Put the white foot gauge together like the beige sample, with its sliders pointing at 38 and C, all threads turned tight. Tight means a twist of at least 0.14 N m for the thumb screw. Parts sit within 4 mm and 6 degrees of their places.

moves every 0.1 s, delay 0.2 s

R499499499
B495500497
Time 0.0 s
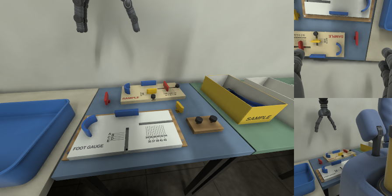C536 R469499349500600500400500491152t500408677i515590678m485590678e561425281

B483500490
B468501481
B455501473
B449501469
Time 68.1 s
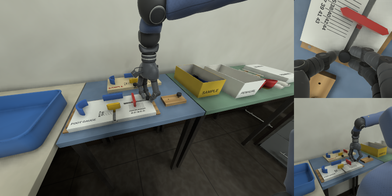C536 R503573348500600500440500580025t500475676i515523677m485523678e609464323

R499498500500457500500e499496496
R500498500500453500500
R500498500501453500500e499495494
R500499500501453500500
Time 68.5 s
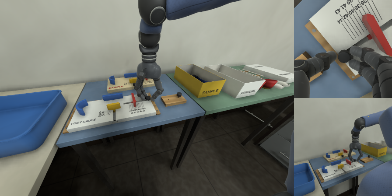C536 R504573349500600500404500527026t500475676i515523677m485524678e608462321

R499498500500452500500e498494495
R499498501500452500500
R498498501501453499500e497494495
R498499500501453500500
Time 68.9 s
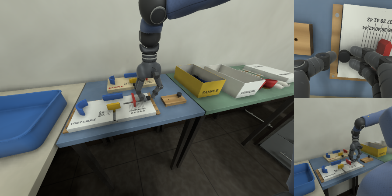C536 R504572349500600500407500464026t500475676i515523677m485524678e608460319

R498499500500452500500e498494495
R499499500500452500500
R498498500500452500500e496494494
R498498499500453500500
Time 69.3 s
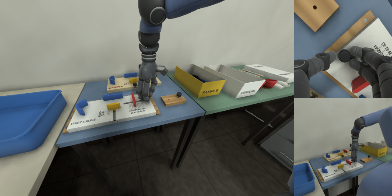C536 R503573350500600500463500407026t500475676i515523677m485524678e606456316

R498498499501453500500e496494495
R498499499501452500500
R498499498500452500500e496494494
R498499498500452500500
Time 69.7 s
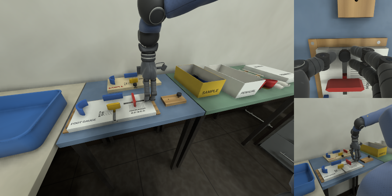C536 R503572350500600500525500403026t500475676i515523677m485524678e604454314

R498498498500453500500e496494493
R499499498500453500500
R498499498501452500500e497493493
R499499498501452500500
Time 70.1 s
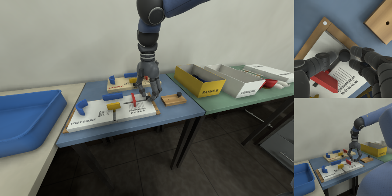C536 R502572349500600500583500444026t500475676i515523677m485524678e602450311

R499499498500452500500e497493493
R499499498500452500500
R499499498500453500500e497494493
R500499497500453500500t500504500i500496500m500496500
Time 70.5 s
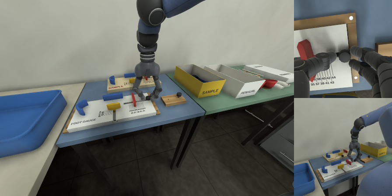C536 R502572349500600500599500514026t500475676i515523677m485524678e600447308

R500499498500452500500e497494492
R500499498500456500500t500504500m500496500e501499498
R500499498500462500500t500503500i500496500m500499500e511513514
R500499499500476500500t500504499i500498500m500497499e516522523
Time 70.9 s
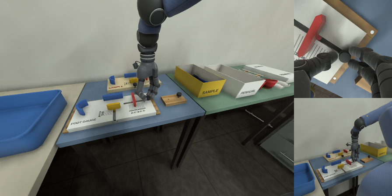C536 R502572348500600500559500581019t500479676i515520678m485521678e598444304

R500499500500498500500t500512495i500491497m500490496
R499499499500519500500t500520491i500486494m500484494
R498499499500535499500
R498498500500544499500t500519492i500486495m500485495
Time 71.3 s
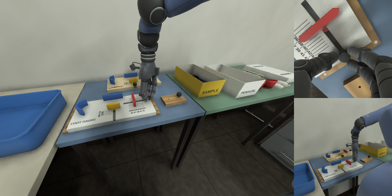C536 R502572348500600500552500585014t500482675i515518677m485518677e602450311

R498498500500546500500e504507508
R499498500500547500500i500487495
R499498501500547500500t500518492m500486495e504508507
R499498501500547500500t500517493i500488496
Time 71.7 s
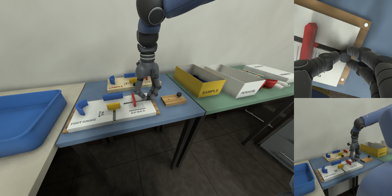C536 R502572349500600500591500541013t500482675i515517677m485518677e603452313

R499498500501547500500t500516493m500487496e504508507
R500499500500547500500i500489496m500488496
R500499500500547500500t500515493e504507507
R500499500500547500500t500515494i500490496
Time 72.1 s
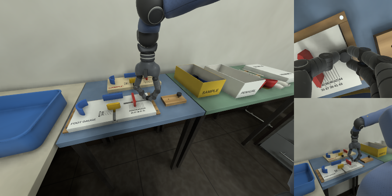C536 R502572349500600500593500462013t500482676i515517677m485518677e605456317

R500499500500547500500t500514494m500489496e504507506
R500499500500547500500
R500499500500546500500
R500499499500546500500e502501500
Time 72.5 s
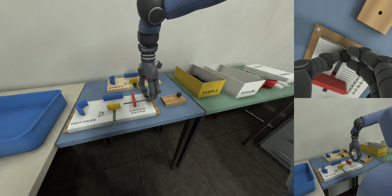C536 R503573350500600500552500415013t500482676i515517677m485518677e606458319

R500499499500546499500
R500498499500546499500e502503502
R500499499500546500500
R500499498501547500500e505507504
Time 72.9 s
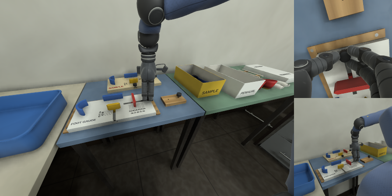C536 R503573350500600500476500403013t500482676i515518677m485518677e607460320

R500499498500547500500
R500499498500547500500e504507505
R499499498500546500500
R499499498500546500500e502506505
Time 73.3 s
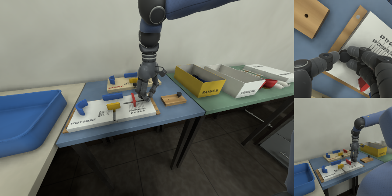C536 R504573349500600500418500443013t500482676i515517677m485518677e609463322

R499499498500547500500
R499499498500547500500t500516493m500488496
R499499498500547500500e502507505
R498499498500547500500
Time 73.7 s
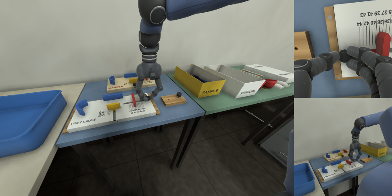C536 R504573349500600500400500510013t500482676i515517677m485518677e610466325

R498499498500548500500t500515494m500489497e501506505
R498499499500541500500t500507497i500495498m500495498e500497498
R498499499500530500500t500499500i500501500m500501500e497489491
R499499499500518500500t500499500i500502500m500502500
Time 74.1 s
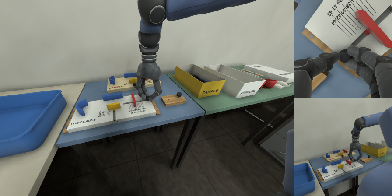C536 R503573348500600500425500566013t500482676i515517677m485518677e610467326

R499499499500508500500t500498500i500503500m500503500
Rt500498500i500503500
Rm500502500
hold
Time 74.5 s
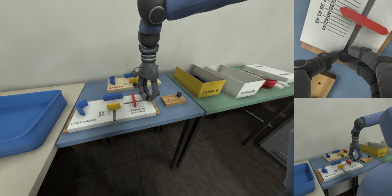C536 R503573348500600500442500582018t500479676i515519677m485520677e609464324

hold
R500498499500486500500t500498500i500501500m500501500e501498497
R500498500500472500500i500502500
R500499500500462500500i500502501m500501501e500496496
R500499500500456500500t500499501m500501501
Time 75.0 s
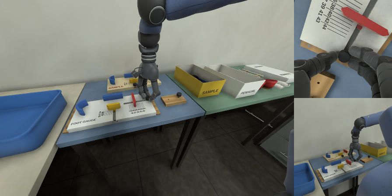C536 R503573348500600500436500576021t500478676i515521677m485522677e609463323

R499498500500453500500e499495495
R499498500500453500500
R499499500500454500500e499495495
R499499501501453500500
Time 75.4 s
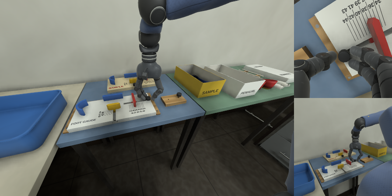C536 R504573349500600500403500522025t500476677i515523678m485523678e608461321

R499498501501453500500
R499498500500454500500e498495495
R499499500500454500500
R498498500501453500500e497494494
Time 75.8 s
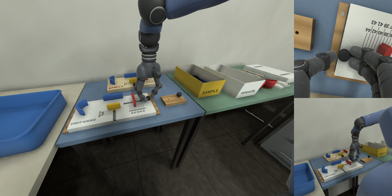C536 R504572349500600500417500445025t500476677i515523678m485523678e607458318

R499499500501453500500
R498498499500454500500e496494495
R498499499500453500500
R498499499500453500500e496493494
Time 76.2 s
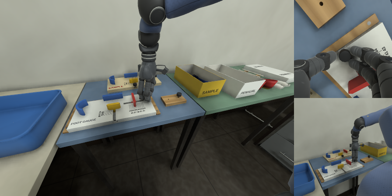C536 R503572350500600500473500404025t500476677i515523678m485523678e605455315

R498499499500453500500
R498498499501453500500
R498499498501453500500e497494494
R498499498500453500500
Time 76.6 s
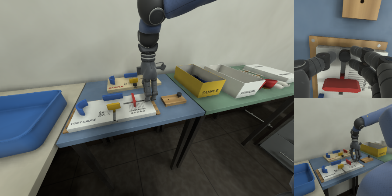C536 R503572350500600500543500410025t500476677i515523678m485523678e603452313

R498498498500453500500e496493493
R499498498500454500500
R499498497500453500500e497494492
R499499498500452500500
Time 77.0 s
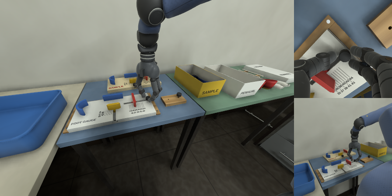C536 R502572350500600500592500460025t500476677i515523678m485523678e601449310

R499499498500453500500e497494493
R499499498500454500500
R500499497500454500500t500503500i500498500m500497500e498494493
R500499498500454500500t500506500i500495500m500494500
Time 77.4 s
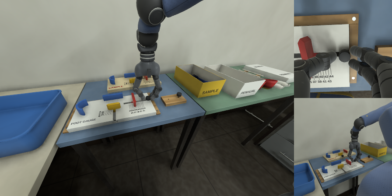C536 R502572349500600500595500531025t500476677i515523678m485523678e598445306

R500499498500453501500e498494492
R500499498500456500500t500505500i500495500m500499500e502500499
R500499498501463500500t500504498i500498499m500497498e512515515
R500499499500478500500t500512495i500491497m500490496e516521523
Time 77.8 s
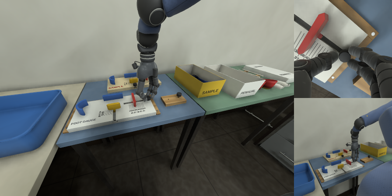C536 R503572348500600500559500581017t500480677i515520678m485520679e597443303

R499499500500500500500t500519491i500485494m500483493
R498499500500521500500t500518492i500487495m500485495
R498498499500537500500t500520491i500487495m500485495
R498498500500545500500t500520491m500484494e504508508
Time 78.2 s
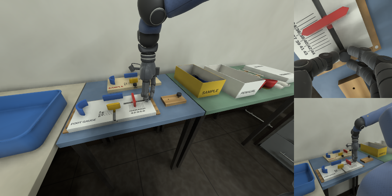C536 R503572348500600500536500593013t500482676i515517677m485518678e602449310

R498498500500548500500
R498498500500548500500m500485494e503508508
R499499501500549500500
R499498501500548500500e504508508
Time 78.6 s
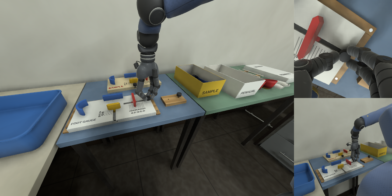C536 R502572349500600500586500551013t500482676i515517677m485518678e603452313

R500498501500548500500
R500499500500548500500t500518492i500488495e504508507
R500498500500548500500
R500498500500548499500e503508507
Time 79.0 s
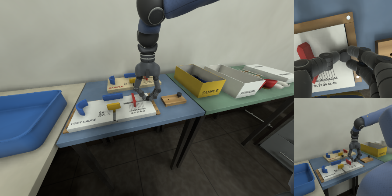C536 R502573349500600500598500480013t500482676i515517677m485518678e605456316

R500499500500548500500
R500498500500548500500e504507506
R501498500500547500500
R500499499500548499500e503506505
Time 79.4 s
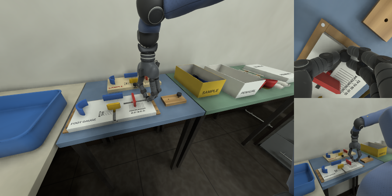C536 R503572350500600500559500419013t500482676i515517677m485518678e606459319

R501498499500547500500e501500499
R500498499500545500500
R500499499500545500500e503504503
R500498499500546500500
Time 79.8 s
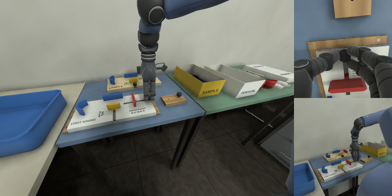C536 R503572350500600500500500400013t500482676i515517677m485518678e607459320

R500498498500547499500
R500499498500547500500e503507505
R500499498500548500500
R500498498500548500500e503507505
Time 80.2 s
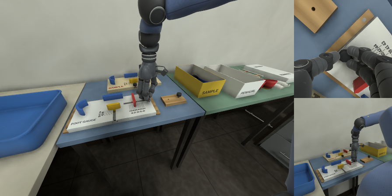C536 R504573349500600500429500430013t500482676i515517677m485518678e608462322

R499498498500548500500
R499499497500548500500t500519491i500487495e503507505
R499498498500548500500
R498498498500548500500t500517493i500489496m500486495e502507505
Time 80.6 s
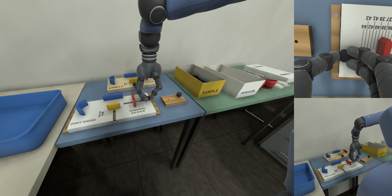C536 R504573349500600500400500495013t500482676i515517677m485518678e609465324

R498498498500547500500t500519491i500487495m500484494e502505503
R498498498500539500500i500488495e499494495
R499499500500528500500i500491496e498489491
R499498500500516500500t500518492i500493497
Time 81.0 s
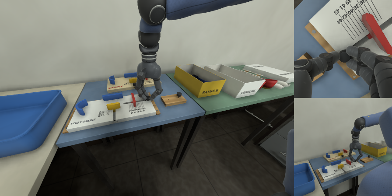C536 R504572348500600500416500555012t500482676i515515677m485519678e609466325

hold
R500499501i500495498m500481493
R500499501500501500500
hold
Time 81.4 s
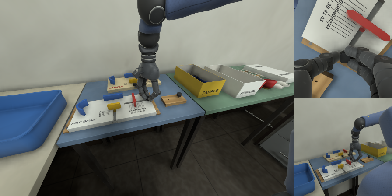C536 R503573348500600500433500575011t500482676i515512676m485520678e608463323

Ri500496498
Rt500517493
hold
Rt500514494i500497498m500485494
R500499500t500505498i500499499m500494498
R499499499500500500500t500499500i500501500m500501500
Rt500498500i500502500m500502500
Rt500497500i500503500m500503500
Rt500496500i500505500m500504500
R500498499i500507501m500503500
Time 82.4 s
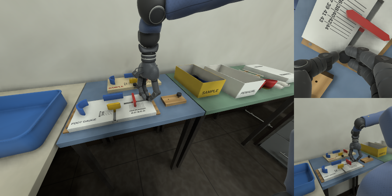C536 R503573348500600500434500575015t500480676i515514676m485522679e608463323

R500491499t500494500i500513501m500504499
R500482499500498500500t500495500i500511501
R506472500500489500500t500496500i500507501e506488483
R513467502500478500500i500502501e511485476
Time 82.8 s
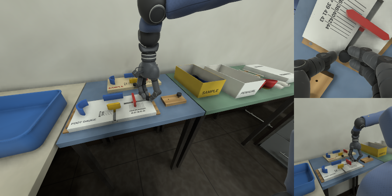C536 R503571348500600500434500575025t500476676i515521677m485525678e609463322

R518474502501468500500e515490479
R520486503501461500500e515495483
R520493504500459499500e515498486
R521496503500458499500e515499487
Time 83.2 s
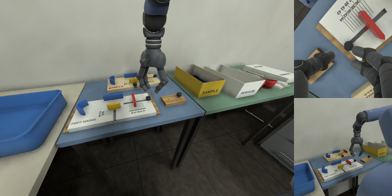C536 R510559349500600500411500545033t500472676i515527678m485527678e615457312

R522498503500459499500e516500487
R522499503500459500500e516501488
R522499503500458500500e517501488
R521499503501459499500e515501488
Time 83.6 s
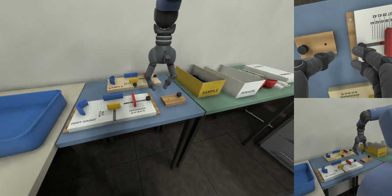C536 R518558350500600500400500491033t500472676i515527678m485528678e620456307

R522499503501459499500e515502488
R522499503500459499500e515502488
R522498503500459500500e514501488
R522499503501459500500e514502488
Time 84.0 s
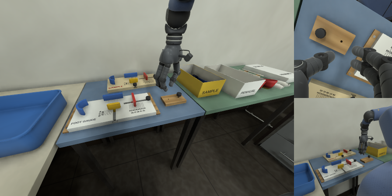C536 R528558352500600500425500434033t500472676i515527678m485528678e627457301

R522500503501459499500e513503489
R522501503501459499500e513504490
R518505503500468500500e511504493
R512510501500480500500e509506498
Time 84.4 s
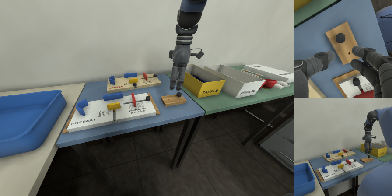C536 R540558354500600500486500401033t500472676i515527678m485528678e634458294

R506509500500490499500
hold
R499499499
hold
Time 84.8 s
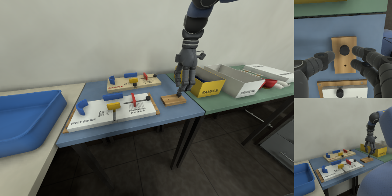C536 R545562355500600499514499401033t500472676i515527678m485528678e636459294

hold
R500500499
R499505499
R498510498t500501500i500498500m500498500
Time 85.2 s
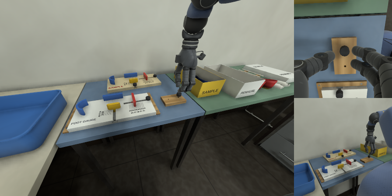C536 R545562355500600500513500401033t500472676i515527678m485528678e636459294

R498514498t500503499i500497499
R499515498t500503500i500497500
R499513499t500509500i500495500m500490500
R499508499t500503501
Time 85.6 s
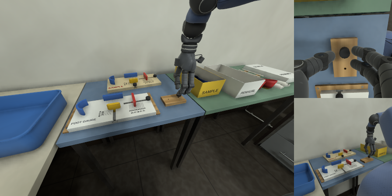C536 R545567354500600499513499401030t500474676i515525678m485526678e637462297

R499503498t500504500i500496500m500496500
Rt500503500i500495500m500496500
R499499499t500501500m500501500
Rt500505498i500497499m500495499
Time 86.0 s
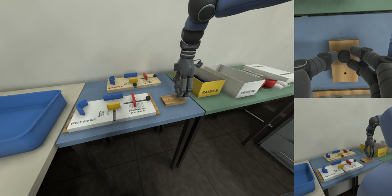C536 R545571354500600500513500401019t500478677i515521678m485519678e637463298

Rt500516493i500490495m500488495
Rt500521491i500486494m500483494
Rt500515494i500489496m500488495
Rt500515494i500488496m500487495
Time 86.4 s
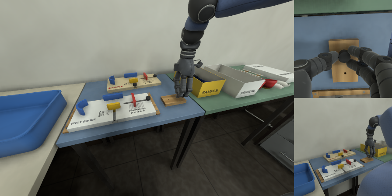C536 R545571354500600500513500401014t500481676i515518677m485518677e637463298

R499498499t500515494m500486495
R499493499
R499487499e499495494
R495482496500497500500t500516493e496491492
R488480493500493500500
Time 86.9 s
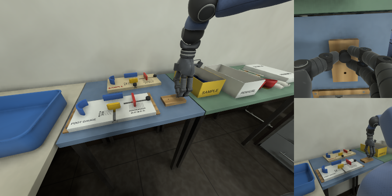C536 R545570354500600500513500401013t500482676i515518677m485517677e637463298

R477484487500480500500t500517493i500487495m500485494
R468490481500467500500
R465495479500460500500t500518492i500486495m500484494e486499514
R465497478500456500500t500519491i500485494m500483493e486501516
